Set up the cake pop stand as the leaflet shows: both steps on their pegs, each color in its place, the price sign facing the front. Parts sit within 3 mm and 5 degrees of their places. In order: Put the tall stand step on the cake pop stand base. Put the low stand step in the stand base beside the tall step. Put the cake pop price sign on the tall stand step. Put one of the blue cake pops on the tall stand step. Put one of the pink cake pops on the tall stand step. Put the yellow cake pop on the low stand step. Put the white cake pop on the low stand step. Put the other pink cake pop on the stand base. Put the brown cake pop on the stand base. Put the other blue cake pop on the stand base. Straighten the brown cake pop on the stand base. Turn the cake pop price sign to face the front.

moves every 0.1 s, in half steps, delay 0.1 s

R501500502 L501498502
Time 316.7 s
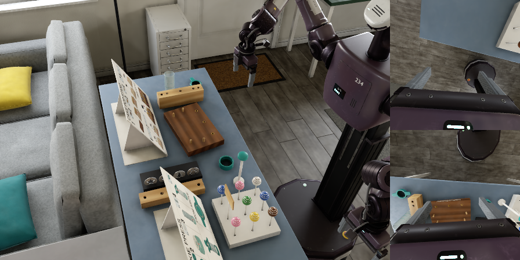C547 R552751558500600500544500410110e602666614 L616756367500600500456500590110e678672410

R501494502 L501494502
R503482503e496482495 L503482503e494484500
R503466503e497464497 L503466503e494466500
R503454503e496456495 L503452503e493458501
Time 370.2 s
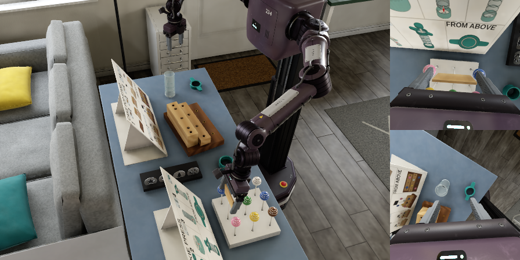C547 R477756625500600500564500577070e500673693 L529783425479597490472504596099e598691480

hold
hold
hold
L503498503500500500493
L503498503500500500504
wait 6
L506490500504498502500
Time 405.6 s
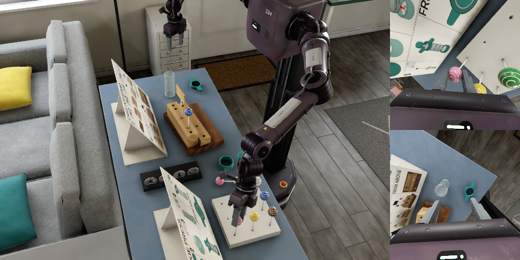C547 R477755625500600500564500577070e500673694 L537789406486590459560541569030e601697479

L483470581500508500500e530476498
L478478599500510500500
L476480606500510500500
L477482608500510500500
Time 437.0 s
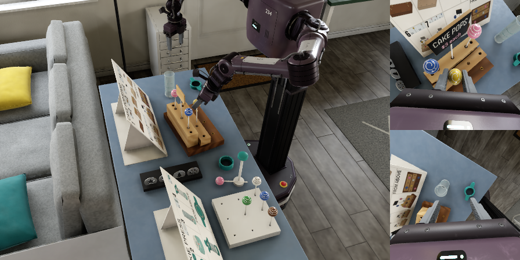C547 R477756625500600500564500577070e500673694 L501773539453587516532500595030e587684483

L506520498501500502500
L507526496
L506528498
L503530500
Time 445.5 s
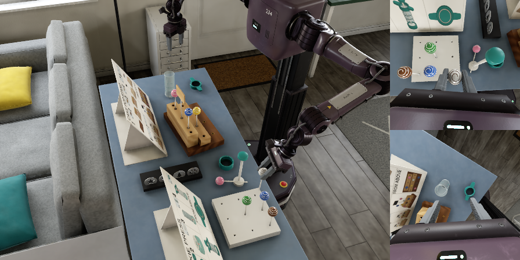C547 R477756625500600500564500577070e500673694 L563779453450586492484500599030e661699495

L516448582500514497500e529510530
L489466594502514499500
L467482598500512500500
L454492596500512500500
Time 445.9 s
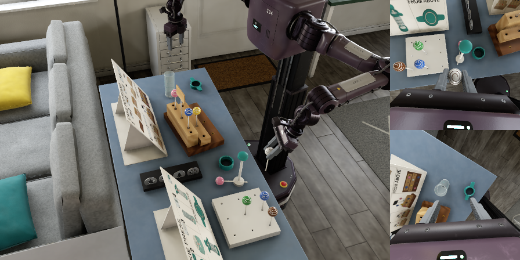C547 R478755625500600500564500577070e500673693 L567769469451587496493501600030e668701503

L450498594502512499500
L450500594502510499500e463496464
L448500593500510500500
L447498591500510500500
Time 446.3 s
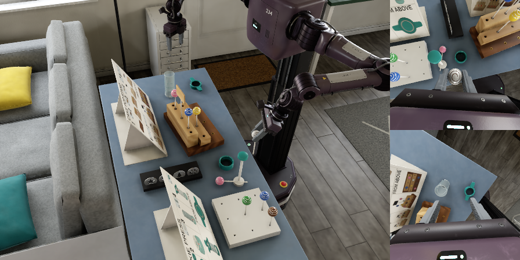C547 R477756625500600500564500577070e500673693 L556768490451587500501500600030e664700498

L447498591501510502500
L447498591501510502500
L446498590500510500500
L444498588500510500500
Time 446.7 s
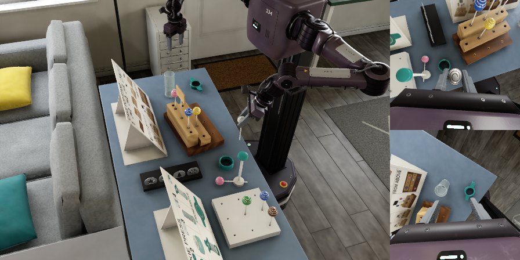C547 R477756625500600500564500577070e500673693 L544768510451587504509500600030e649696487

L443498587501510502500
L443498587501510502500e366474471
L442498585500510500500
L436500582498510501500
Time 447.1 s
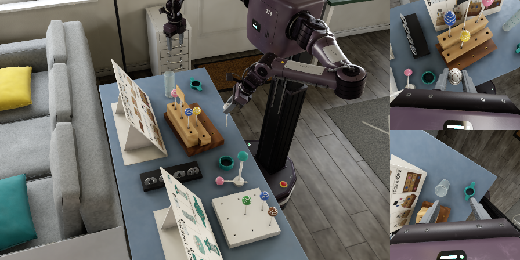C547 R477756625500600500564500577070e500673693 L531768529452587508516500599030e622691479

L431504579501510502500
L427506572501510502500e378490524
L421508561500512503500
L417510554498512501500
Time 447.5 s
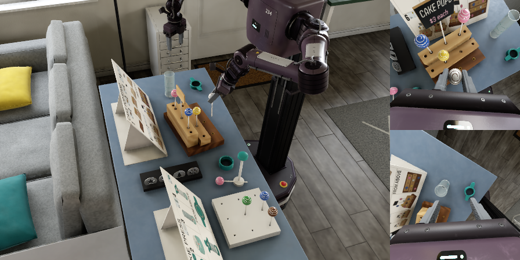C547 R477756625500600500564500577070e500673694 L515769546452587511523500597030e592688481

L421510543501510502500
L427510532501508502500
L448508519501506502500
L471504509
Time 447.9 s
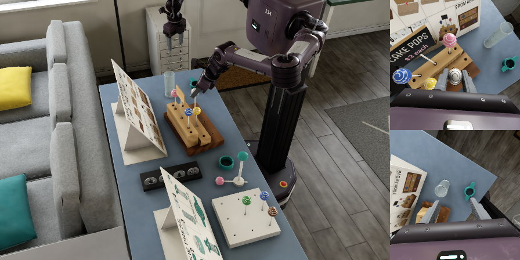C547 R477756625500600500564500577070e500673694 L497772556453587515531500595030e574690489

L489500502
hold
hold
hold
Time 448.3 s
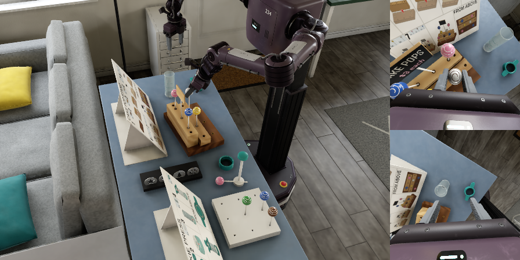C547 R477756625500600500564500577070e500673694 L492773558453587516532500595030e571691491

hold
hold
hold
L505498496
Le500496500
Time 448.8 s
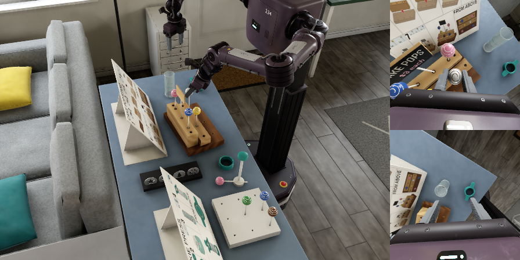C547 R477756625500600500564500577070e500673694 L493773558453587516532500595030e571691491

hold
hold
hold
L503510497
